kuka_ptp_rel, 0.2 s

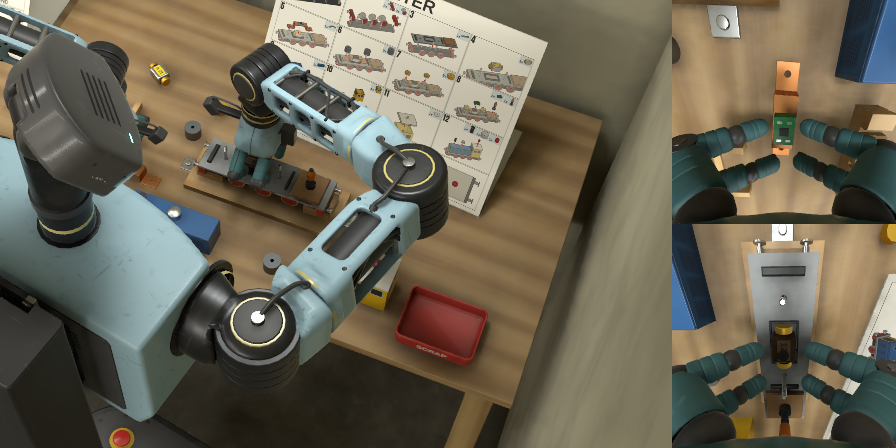R joints 91 15 -102 92 91 -78 66, 442 2 61, -1 0 -100, 99 17 -1, 35, tips 19 -25 110, 19 25 110, -19 25 109, -19 -25 110. L joints 96 62 -119 129 -103 70 -100, 351 213 15, 0 0 -100, -98 -19 0, 26, tips 19 21 109, 19 -21 109, -19 -11 104, -19 17 107. Torso joints 676. Base. Camera -388 -540 1459, 48 24 -84, 52 -85 6

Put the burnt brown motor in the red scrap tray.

R: PTP_REL {A1 -0.47, A2 -0.15, A3 -0.15, A4 -0.30, A5 -0.40, A6 0.26, A7 -0.06}
R: GRIP(35.1)
L: PTP_REL {A1 2.28, A2 0.55, A3 2.02, A4 -2.37, A5 4.35, A6 2.05, A7 -6.78}
L: GRIP(34.1)
L: SET_middle({middle_x 0.0, middle_y -3.7, middle_z 1.8})
L: SET_ring({ring_x 0.0, ring_y 1.1, ring_z 0.6})
